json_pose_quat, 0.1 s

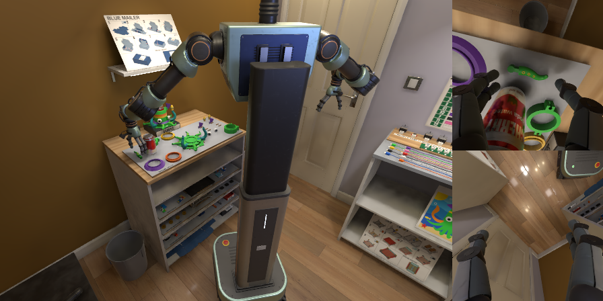R 425 -591 1078, 0 0 -100, 0 100 0, 126, tips 0 -75 146, 12 74 147, -12 74 147. L 371 603 921, 0 -1 -100, 69 72 0, 92, tips 0 55 146, 12 -54 147, -12 -54 146. Base. Camera -809 295 1625, 83 -15 -54, -17 -99 1
{"right": {"position": [0.425, -0.591, 1.078], "rotation": [0.001, 0.000, -1.000, -0.001], "gripper": 0.126, "thumb": [0.000, -0.075, 0.146], "index": [0.012, 0.074, 0.147], "middle": [-0.012, 0.074, 0.147]}, "left": {"position": [0.371, 0.603, 0.921], "rotation": [0.002, 0.373, 0.928, -0.003], "gripper": 0.092, "thumb": [0.000, 0.055, 0.146], "index": [0.012, -0.054, 0.147], "middle": [-0.012, -0.054, 0.146]}, "base": [0.000, 0.000, 0.000]}

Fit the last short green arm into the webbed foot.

{"right": {"position": [0.424, -0.591, 1.078]}, "left": {"position": [0.371, 0.603, 0.918], "rotation": [-0.001, 0.376, 0.927, -0.001], "gripper": 0.093, "middle": [-0.012, -0.054, 0.147]}}
